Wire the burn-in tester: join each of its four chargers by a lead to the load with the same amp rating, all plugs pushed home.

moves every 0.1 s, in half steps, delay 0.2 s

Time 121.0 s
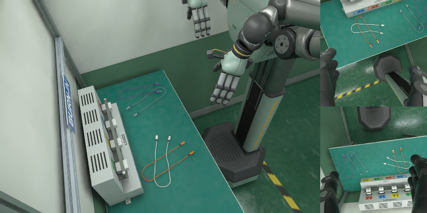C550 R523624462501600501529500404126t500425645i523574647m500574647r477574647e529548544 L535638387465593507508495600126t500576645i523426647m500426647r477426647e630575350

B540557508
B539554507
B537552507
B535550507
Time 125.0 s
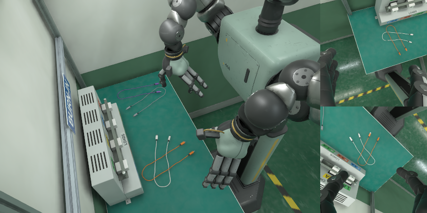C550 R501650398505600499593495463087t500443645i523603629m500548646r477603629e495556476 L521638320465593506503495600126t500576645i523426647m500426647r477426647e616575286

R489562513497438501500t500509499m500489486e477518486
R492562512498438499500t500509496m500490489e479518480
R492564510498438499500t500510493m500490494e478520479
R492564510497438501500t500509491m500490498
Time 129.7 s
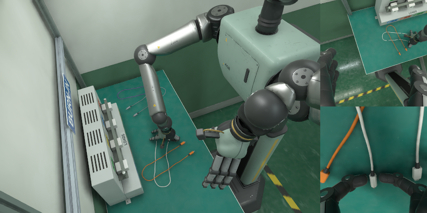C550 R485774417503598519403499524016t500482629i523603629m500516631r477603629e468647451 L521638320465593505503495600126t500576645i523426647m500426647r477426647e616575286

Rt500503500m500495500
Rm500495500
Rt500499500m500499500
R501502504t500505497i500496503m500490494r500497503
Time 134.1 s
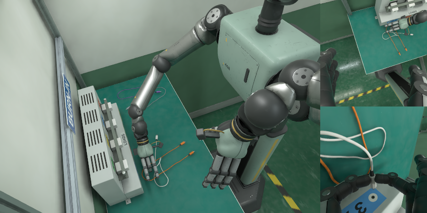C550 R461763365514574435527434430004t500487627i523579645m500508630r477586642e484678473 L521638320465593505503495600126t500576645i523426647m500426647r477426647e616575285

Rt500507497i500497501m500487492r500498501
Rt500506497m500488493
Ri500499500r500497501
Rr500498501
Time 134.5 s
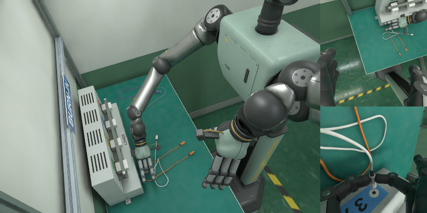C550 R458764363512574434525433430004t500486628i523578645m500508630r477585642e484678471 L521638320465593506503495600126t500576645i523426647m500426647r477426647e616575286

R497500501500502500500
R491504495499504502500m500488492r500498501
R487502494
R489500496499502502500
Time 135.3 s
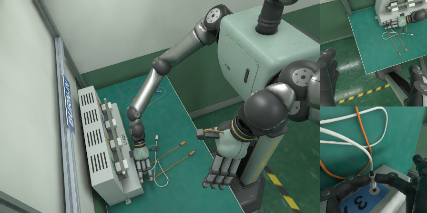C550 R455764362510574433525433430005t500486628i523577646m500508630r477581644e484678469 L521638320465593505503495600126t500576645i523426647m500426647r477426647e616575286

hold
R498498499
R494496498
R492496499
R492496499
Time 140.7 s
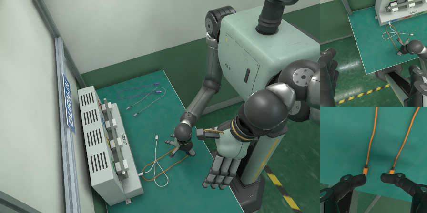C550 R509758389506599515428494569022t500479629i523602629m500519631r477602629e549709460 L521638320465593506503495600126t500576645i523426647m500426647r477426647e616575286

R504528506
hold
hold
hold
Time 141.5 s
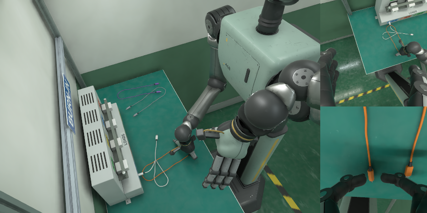C550 R514769392514598511445499583022t500479629i523602629m500519631r477602629e554709462 L521638320465593506503495600126t500576645i523426647m500426647r477426647e616575286

R503514503t500504500m500495500
Rt500504500m500495500
Rm500495500
Rm500495500
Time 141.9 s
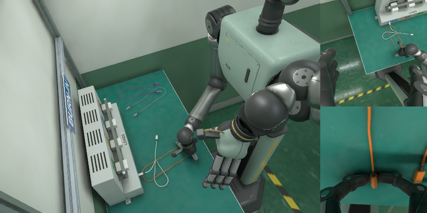C550 R516774391514598510445499583013t500483629i523602629m500514631r477602629e555709463 L521638320465593506503495600126t500576645i523426647m500426647r477426647e616575286

Rt500503500m500499500
Rt500502498i500500501m500495497
R501500504t500508494i500497503m500485490r500495504
R501486504502498501500t500514491i500494505m500477483r500494505
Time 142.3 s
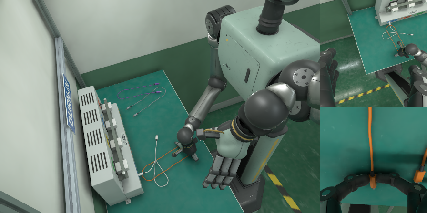C550 R516774391514598510445499583008t500485629i523602629m500511631r477602629e555709463 L521638320465593506503495600126t500576645i523426647m500426647r477426647e616575286

R501468503502492501500t500515490i500494505m500476481r500494505
R497458501504472506500t500516490i500494505m500476482r500494505
R493454502505450510500t500514492i500494505m500477485r500494505
R487458502505440517500t500511494i500493505m500482489r500493505
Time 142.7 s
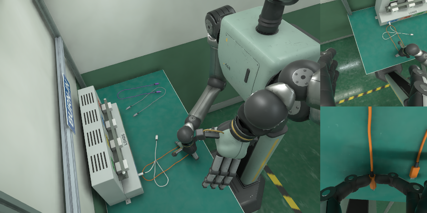C550 R516770392513598512441498580004t500486627i523597633m500509629r477597634e554709463 L521638320465593506503495600126t500576645i523426647m500426647r477426647e616575286

R478462503504440518500t500507497i500493505m500487493r500493504
R471470505502440518500t500508495i500493504m500486491r500494504
R465476505502440520500t500510494i500493504m500483489r500494504
R463482504504442520500t500512492i500494504m500481486r500493504
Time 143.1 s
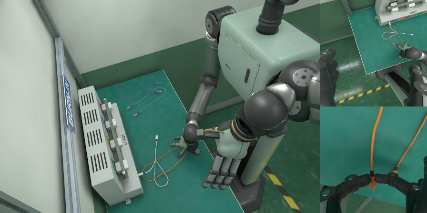C550 R511761392493598517413486548005t500486628i523590639m500509630r477588640e546709467 L521638320465593506503495600126t500576645i523426647m500426647r477426647e616575286

R460484505504440518500t500514491i500494503m500479484r500497502
R458486504505440517500t500515490m500476482e455490525
R458488506508440513500t500516490i500498501m500475481r500499500
R458488506507438511500t500517489i500498501m500474480r500500499
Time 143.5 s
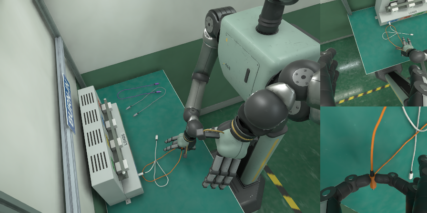C550 R502758393473596511404472505004t500487628i523583643m500509630r477583643e534707474 L521638320465593506503495600126t500576645i523426647m500426647r477426647e616575286

R458490506503438510500i500497501
R455490508496440511500i500498501r500498501
R455488508492440512500i500498500r500495502
R455488508490440511500
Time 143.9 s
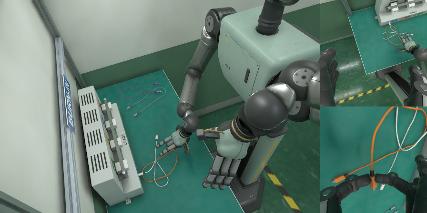C550 R492756393461592498415464461004t500487628i523579645m500509630r477583643e525704481 L521638320465593506503495600126t500576645i523426647m500426647r477426647e616575286

R455490508490438509500
R457490508489438507500
R456490510485438505500e426402567
R454488509483438505500e454416560
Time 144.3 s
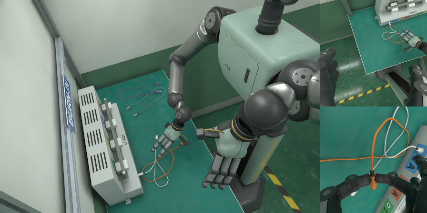C550 R482754394460588474444454431004t500487628i523578645m500509630r477578645e505691494 L521638320465593505503495600126t500576645i523426647m500426647r477426647e616575286

R455488508484440503500
R453490507483438500500
R450490504483438500500
R448492503484438499500
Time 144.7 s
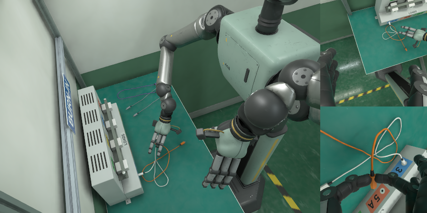C550 R473752395475583449482445419004t500487628i523578644m500509630r477578645e493673507 L521638320465593505503495600126t500576645i523426647m500426647r477426647e616575286

R448498503484442497500
R442506503487452495500
R438518502491464495500
R443546499494480498500
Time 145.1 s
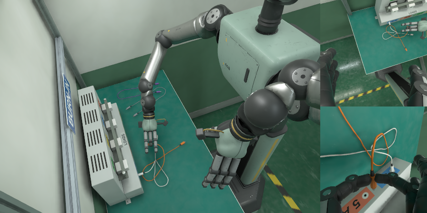C550 R462751395502576435517435426003t500487628i523578644m500509630r477578645e488666508 L521638320465593505503495600126t500576645i523426647m500426647r477426647e616575286

R451566496498494499500
R462552493
R467524491
R481508493t500515491i500499501m500476482r500499500
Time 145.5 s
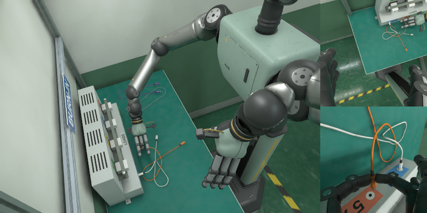C550 R450762395512573433525432430004t500487628i523578644m500509630r477578645e483668496 L521638320465593505503495600126t500576645i523426647m500426647r477426647e616575286

Rt500511494i500497502m500480487r500497501
Rt500508496i500496502m500485491r500496502
Rt500507496i500498501m500487492r500499501
hold
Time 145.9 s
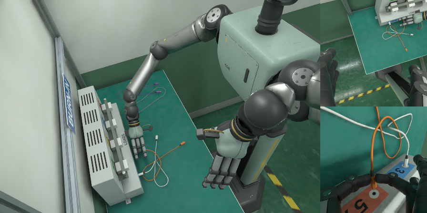C550 R446764393512574433525433430004t500487628i523577645m500509630r477576645e481669490 L521638320465593505503495600126t500576645i523426647m500426647r477426647e616575286

R500498500i500502499r500502499
R494500498500498500500
R489500496500496500500
R489500496500496500500
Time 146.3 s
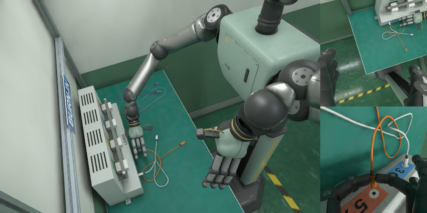C550 R446764393512574433525433430004t500487629i523576646m500509631r477576646e482669490 L521638320465593505503495600126t500576645i523426647m500426647r477426647e616575286

R490498499
R496498499
hold
hold
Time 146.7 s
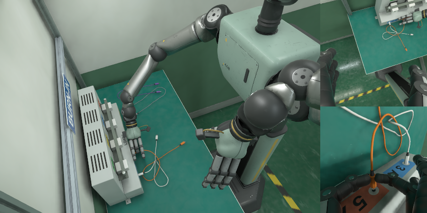C550 R443764392513574434526433431004t500487629i523577645m500509631r477577645e480669486 L521638320465593505503495600126t500576645i523426647m500426647r477426647e616575286

R501498503
hold
R499500502501500498500
R495498502
R494498500
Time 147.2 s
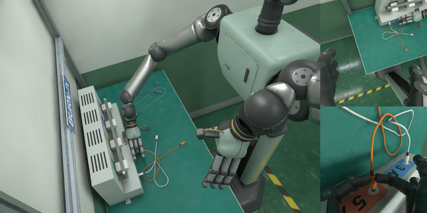C550 R443764392513574434526433431004t500487629i523577645m500509631r477577645e480669486 L521638320465593505503495600126t500576645i523426647m500426647r477426647e616575286

R492496499t500509495m500485490r500501500
R490496499t500510494m500482488
R488496498t500512493i500501500m500480486
R489496496t500514491m500478483
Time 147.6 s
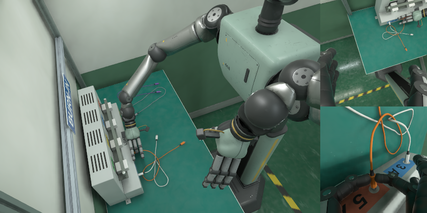C550 R442764392514574434526433430004t500487629i523577645m500509631r477577645e479669484 L521638320465593505503495600126t500576645i523426647m500426647r477426647e616575286

R488494498t500515490m500476481
R486494497t500517489m500474479
R486494497
R484494497t500516489
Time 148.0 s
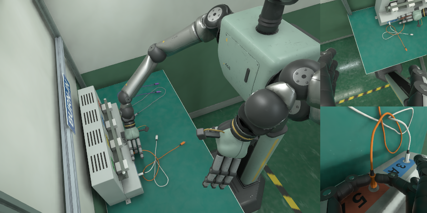C550 R442764392514574434526433430004t500487628i523578645m500509631r477578645e479668483 L521638320465593505503495600126t500576645i523426647m500426647r477426647e616575286

hold
R482494496
R480494495
hold
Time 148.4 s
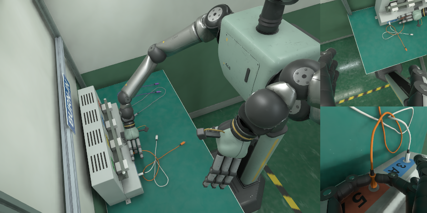C550 R441764392515574434525433430004t500487628i523578645m500509631r477578645e479668482 L521638320465593505503495600126t500576645i523426647m500426647r477426647e616575286

R486492497
hold
hold
hold
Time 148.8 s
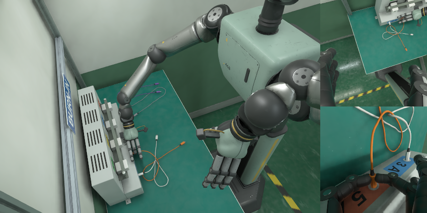C550 R440764392515574434525433430004t500487628i523578645m500509631r477578645e478668481 L521638320465593505503495600126t500576645i523426647m500426647r477426647e616575286

R492496499t500512492m500479484
R497498501t500504498m500492496
R499498502t500499500m500499500
Rm500501500
Rt500499500
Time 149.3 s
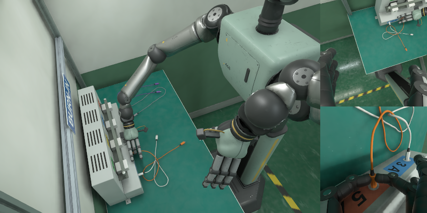C550 R441764392514574434526433430004t500487628i523578645m500509631r477578645e478668482 L521638320465593505503495600126t500576645i523426647m500426647r477426647e616575286

R501496503t500499500
R508484513t500497500m500502500e497488520
R517466525500498500500t500492500i500508496m500508499r500508496
R525436519501486503500t500492500i500514492r500514492
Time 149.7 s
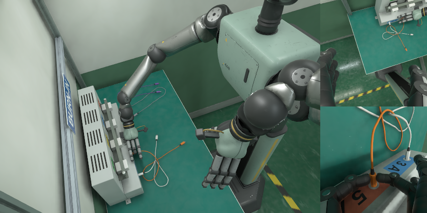C550 R440764392514574434526433430008t500485629i523578645m500511631r477578645e479668483 L521638320465593505503495600126t500576645i523426647m500426647r477426647e616575286

R530410511505470504500t500495500i500514492r500517490
R536398519511454506500t500499500i500513491r500513491
R540404537512444508500i500512491r500512492
R534440567511438510500i500510492r500508493
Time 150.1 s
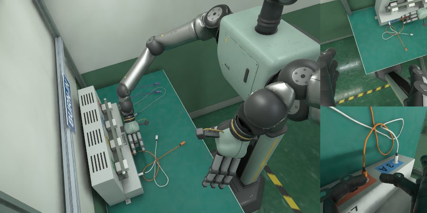C550 R445752395519575437534435432021t500479629i523589639m500518630r477589639e477661491 L521638321465593505503495600126t500576645i523426647m500426647r477426647e617575286

R525484591511438510500r500506495
R518504601509436512500
R516510599508436513500
R516514594505436515500r500501499e487462489
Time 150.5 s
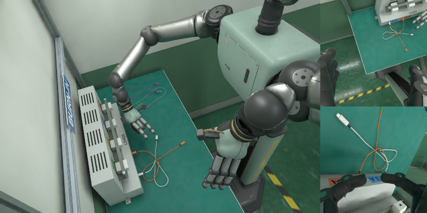C550 R451739409536582456565444449022t500479629i523601630m500519630r477600631e472647492 L521638320465593506503495600126t500576645i523426647m500426647r477426647e616575286

R517514591505436515500
R516512588503436516500
R517512586500438517500
R517512586499438516500
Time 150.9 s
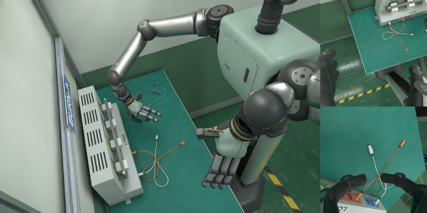C550 R454742430542588478587454484022t500479629i523602630m500519630r477602629e470640492 L521638321465593505503495600126t500576645i523426647m500426647r477426647e616575285

R516512588497438516500
R517512584495438520500
R519510581495440526500
R519510581495442528500
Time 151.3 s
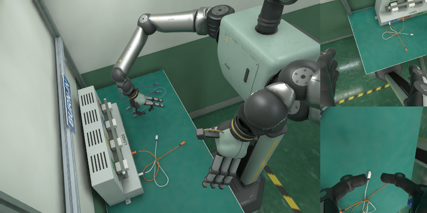C550 R457745449537593495590465526022t500479629i523602630m500519630r477602629e471635499 L521638320465593505503495600126t500576645i523426647m500426647r477426647e616575285

R518510582497444527500
R517512584498442523500
R518512589499440521500
R518514595499438515500
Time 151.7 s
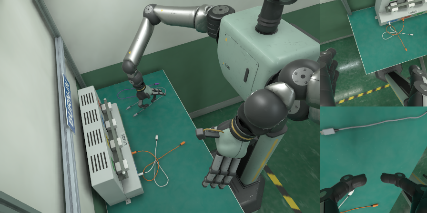C550 R460748467519598504574483565022t500479629i523602630m500519630r477602629e479631513 L521638321465593505503495600126t500576645i523426647m500426647r477426647e616575285

R519516604500438506500
R519518608496438494500e557502554
R518522608489442483500e551508543
R517538603486448478500
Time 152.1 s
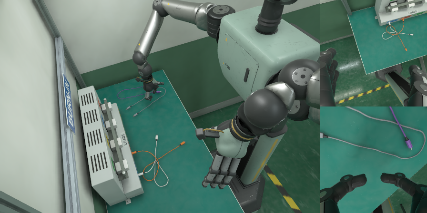C550 R463751488506599509539490592022t500479629i523602630m500519630r477602629e491630528 L521638321465593505503495600126t500576645i523426647m500426647r477426647e616575285

R512552587485456482500
R509554554489470490500
R507546522495486496500
R506526502
